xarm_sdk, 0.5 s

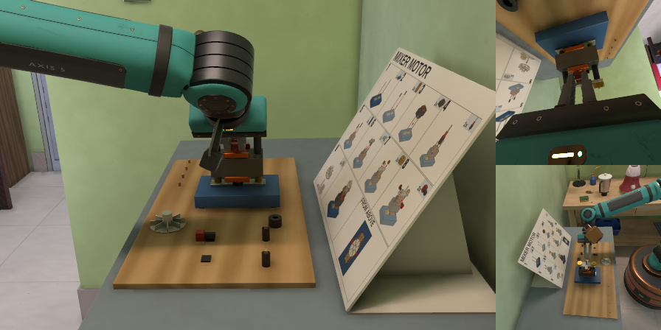R 709 256 133, 9 76 -64, -99 11 0, 13. Camera 691 -532 379, 5 94 -34, 100 -6 -3
arm.set_servo_cartesian([709.0, 255.7, 133.5, 180.0, 49.9, -96.4])
arm.set_gripper_position(98)

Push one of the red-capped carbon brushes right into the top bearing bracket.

arm.set_servo_cartesian([710.8, 265.0, 134.3, 180.0, 49.9, -96.4])
arm.set_gripper_position(3)
